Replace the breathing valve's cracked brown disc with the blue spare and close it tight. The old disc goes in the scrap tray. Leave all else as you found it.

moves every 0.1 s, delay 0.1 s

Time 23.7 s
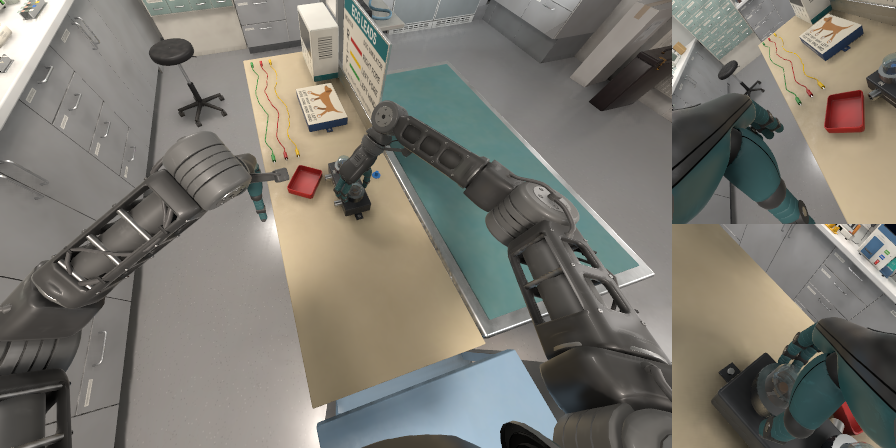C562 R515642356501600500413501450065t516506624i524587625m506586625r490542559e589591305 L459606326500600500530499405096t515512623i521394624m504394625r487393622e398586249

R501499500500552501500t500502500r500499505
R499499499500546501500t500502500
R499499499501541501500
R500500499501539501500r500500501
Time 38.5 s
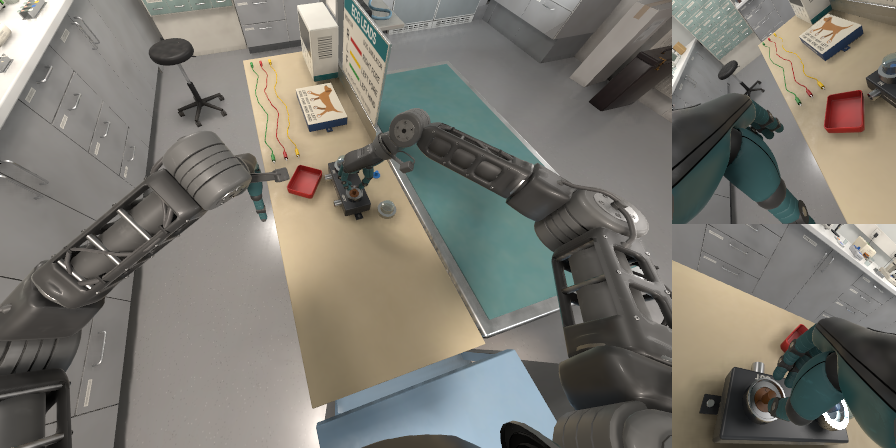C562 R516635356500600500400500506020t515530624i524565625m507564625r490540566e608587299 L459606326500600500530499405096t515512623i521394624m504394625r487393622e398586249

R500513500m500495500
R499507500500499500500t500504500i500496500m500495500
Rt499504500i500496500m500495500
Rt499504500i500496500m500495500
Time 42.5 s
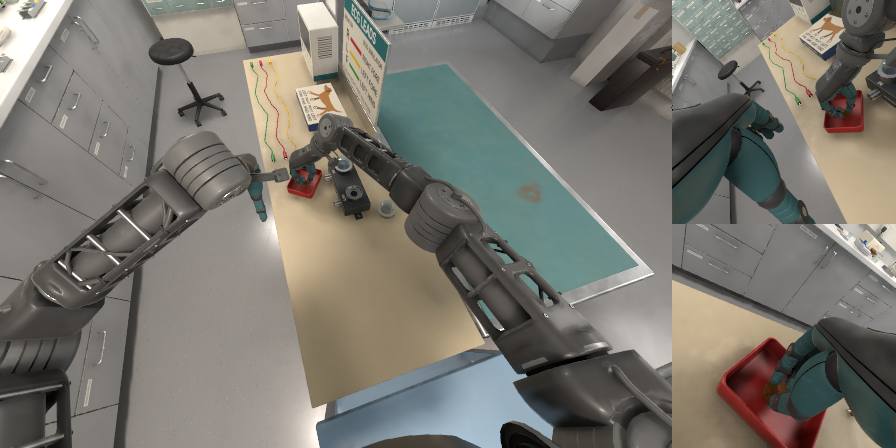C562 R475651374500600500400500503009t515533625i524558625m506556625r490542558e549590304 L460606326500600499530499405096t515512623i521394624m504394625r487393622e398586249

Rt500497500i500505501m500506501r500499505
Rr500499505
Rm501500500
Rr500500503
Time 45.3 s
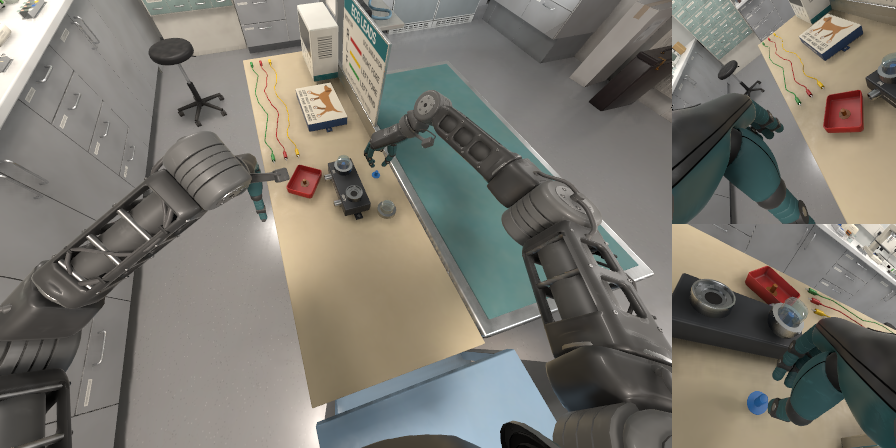C562 R536643385500600500401500513021t515529625i524564626m507564625r490540566e595589303 L459606326500600499530499405096t515512623i521394624m504394625r487393622e398586249

hold
R500506499
R500512498
R500516497
R500516498t500506500i500493500m500496501
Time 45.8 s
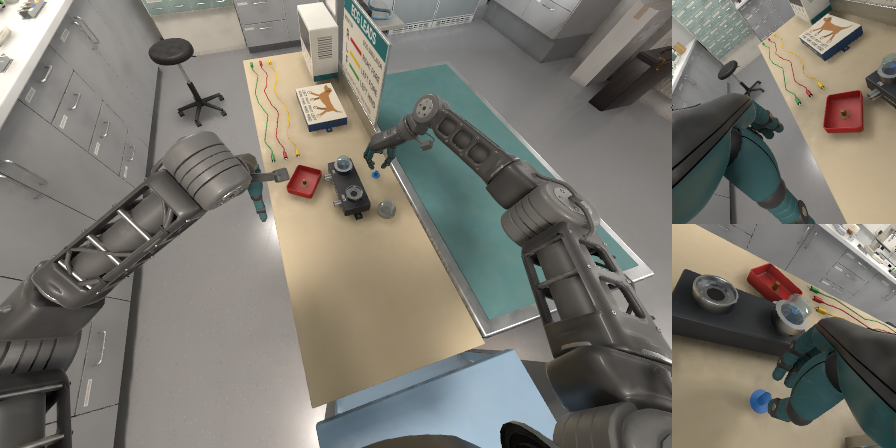C562 R536645385500600500401500513021t515529625i524564626m507564625r490540566e595590303 L460606326500600500530499405096t515512623i521394624m504394625r487393622e398586249

R500516499
R500513500i500493499m500495500
R500507500t500505499i499492499m500494499
Rt500505500m500494500
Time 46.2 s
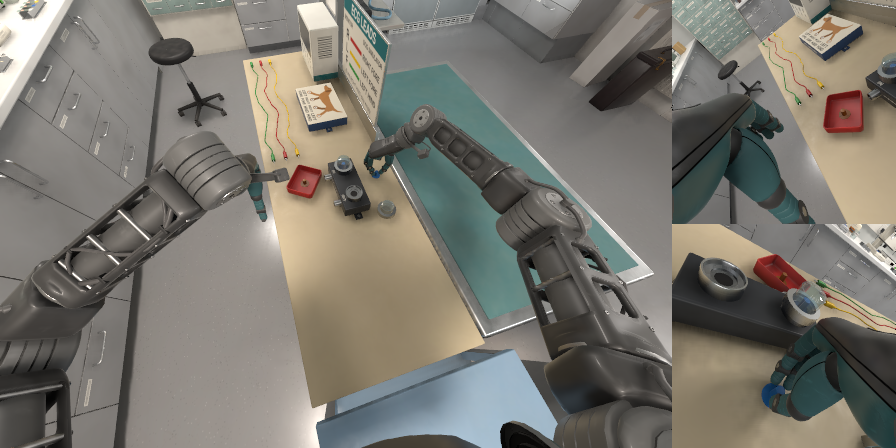C562 R536652384500600500401500513010t515534625i524558626m507561626r490540566e594593303 L460606326500600499530499405096t515512623i521394624m504394625r487393622e398586249

Ri500495500m500495500
Rt500502499i500499499m500499499
Rt501506497i499497498m499498498r500500498
Ri499498499r500500497
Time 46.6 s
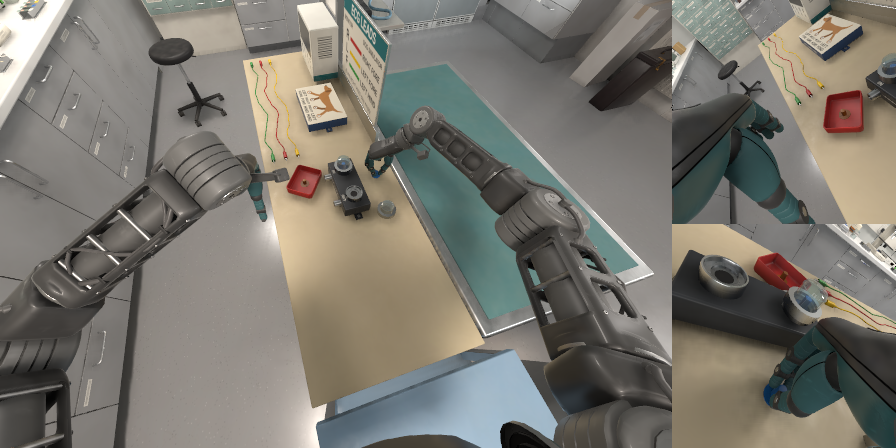C562 R536652384500600500401500513005t515535625i524554626m507557626r490540566e594593303 L460606326500600500530499405096t515512623i521394624m504394625r487393622e398586249

Rt501507498i499497499m499497499
Rm500497499r500500497
R500499500i499496499r500500497
R499491500
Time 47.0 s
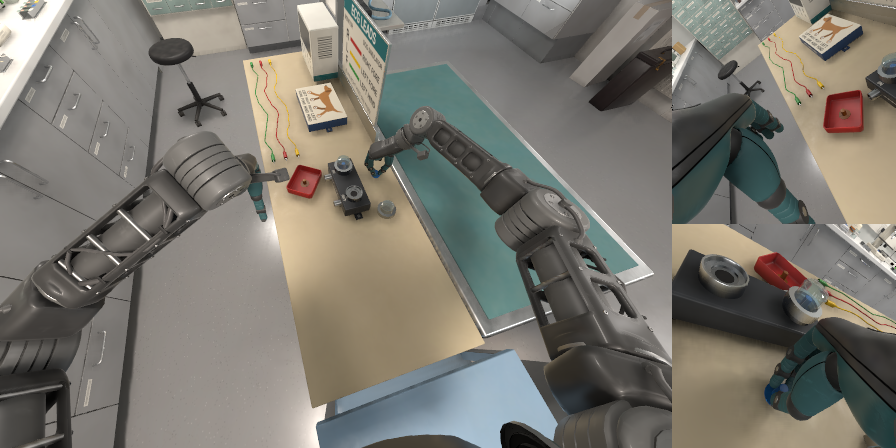C562 R536652384500600500401500513004t515536624i524554625m506557625r490540563e594593303 L460606326500600499530499405096t515512623i521394624m504394625r487393622e398586249

R498480498500499500500r500501497
R492471492500497500500e510487500
R485469485500497500500e513487499
R474473475500497500500e514491497
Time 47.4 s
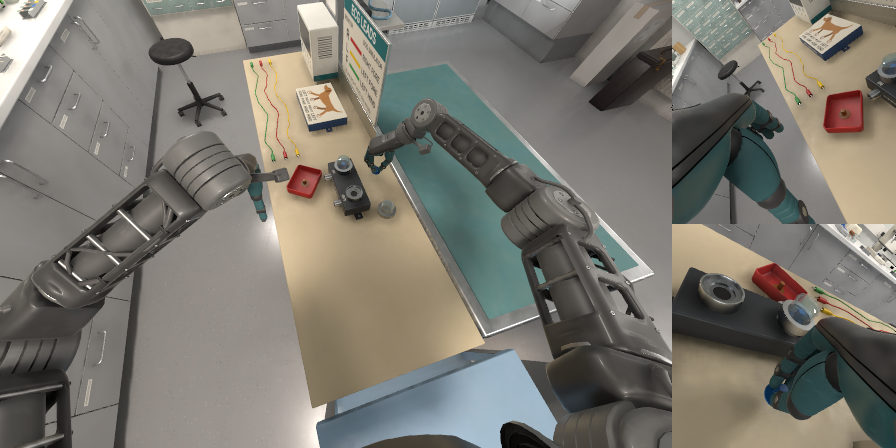C562 R535645383500600501401500511004t515536624i524553626m506557625r490541559e597590303 L459606326500600500530499405096t515512623i521394624m504394625r487393622e398586249

R467480467499496500500e512494496
R465485465499496500500t500507498m500496498r500501499
R468488468500497500500
R475491475500498501500t501508498i499496498m500495498r500501498
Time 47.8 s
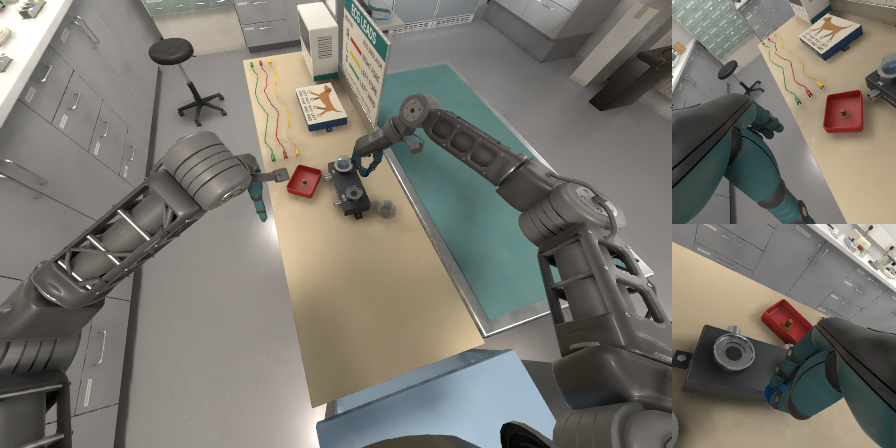C562 R522636370500600500400500506004t515536624i524553626m506557625r490542559e602587302 L460606326500600499530499405096t515512623i521394624m504394625r487393622e398586249

R483494483499498501500
R492497491t501507498m500496499
Rt501506498i499497499
R500500500m500497498r500500501
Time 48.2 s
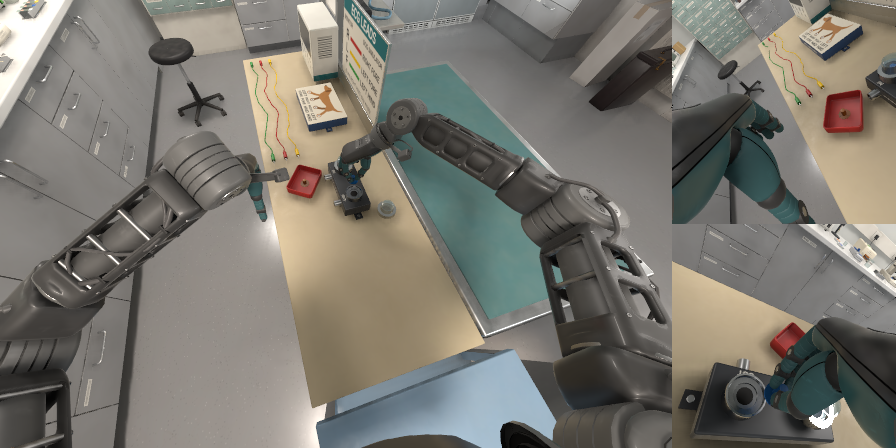C562 R514633362500600500400500504003t515536624i524553625m507556625r490543557e602587301 L459606326500600499530499405096t515512623i521394624m504394625r487393622e398586249

hold
R500500499
R502503494
R503506489
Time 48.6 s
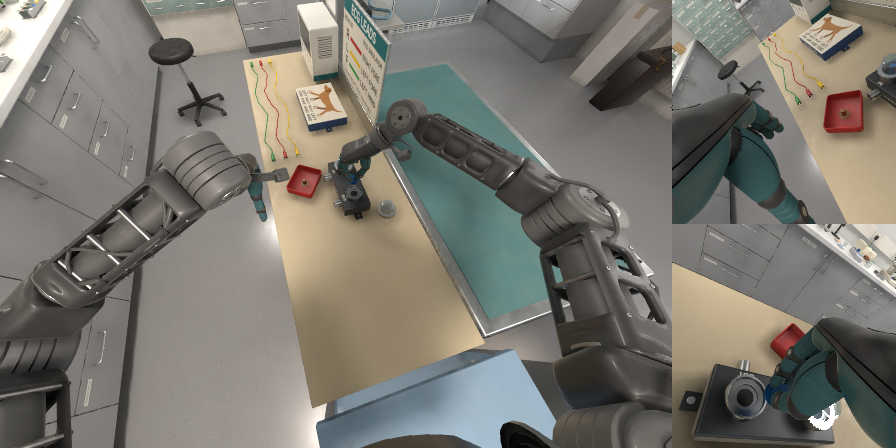C562 R514633362500600500400500504004t515536624i524553625m507557625r490543558e602587301 L459606326500600499530499405096t515512623i521394624m504394625r487393622e398586249

R504509486
R504510486
R502509490
R501509495
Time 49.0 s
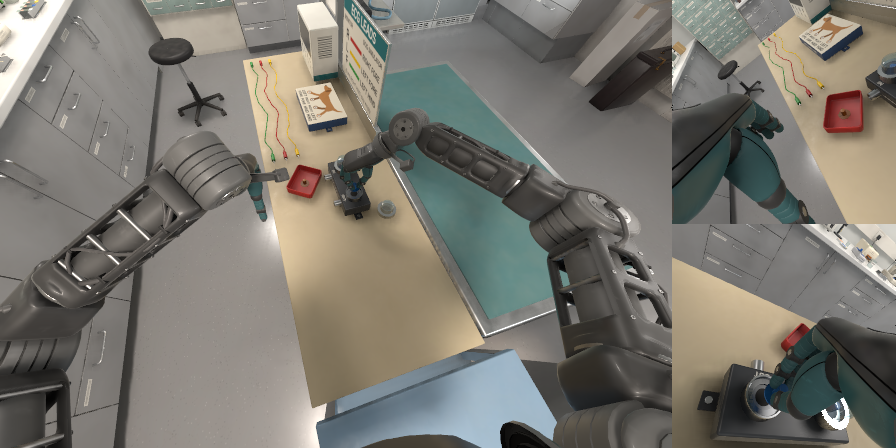C562 R516636356500600500400500504004t515536624i524553625m507557625r490543558e607588299 L460606326500600499530499405096t515512623i521394624m504394625r487393622e397586249

R500509499
R500508500e500499500
R500505501
R500501502
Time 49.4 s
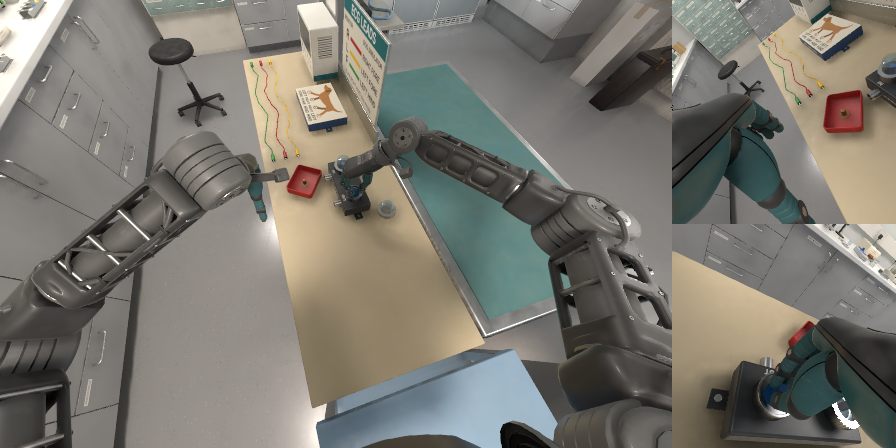C562 R516640355500600500400500504004t515536624i524553625m507557625r490543558e608589298 L459606326500600499530499405096t515512623i521394624m504394625r487393622e398586249

R499501500
R499500499
R499500498
R500500498
